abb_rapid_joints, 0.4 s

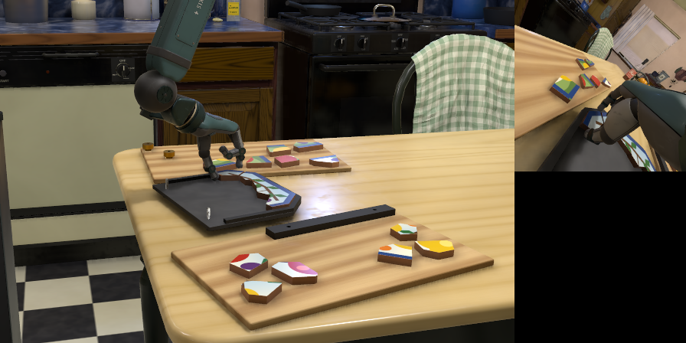R joints -35 95 111 -77 0, 363 227 786, 21 14 -97, 80 55 25, 27, tips 15 17 125, 15 76 125, 6 44 74. Torso joints 877. Base. Camera 409 -1138 1198, 1 96 -29, 100 0 2
MoveAbsJ [-34.6,94.7,110.8,-77.1,-0.2], vmax, fine, tool0;
g_MoveTo 27.5;
Set_thumb [14.8,17.4,124.9];
Set_index [15.2,75.8,125.2];
Set_middle [6.4,43.8,74.3];
Set_torso [876.7];
Set_base [0.0,0.0,0.0];

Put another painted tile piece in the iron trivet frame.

MoveAbsJ [-34.3,92.9,113.0,-77.6,0.5], vmax, fine, tool0;
g_MoveTo 26.3;
Set_thumb [14.9,18.6,123.9];
Set_index [15.2,75.9,125.1];
Set_middle [6.4,43.4,73.6];
